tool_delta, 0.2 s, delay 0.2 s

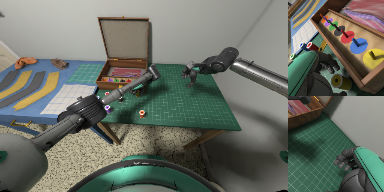R 239 374 395, 0 100 1, -14 -1 99, 60, tips 15 9 124, 21 84 125, 4 85 126, -13 85 122, -28 87 110. L -49 507 426, 0 100 -1, 97 0 -25, 48, tips 15 -16 124, 24 -78 125, 6 -78 125, -10 -40 66, -21 -39 60. Base. Head 0 48. Camera 547, 0 79 61, 100 0 0

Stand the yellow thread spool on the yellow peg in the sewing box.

R500500500500500500499i500500500m500500500r500500500 L500500500500500500489t500495500i500507500m500506500r500500499l500500500
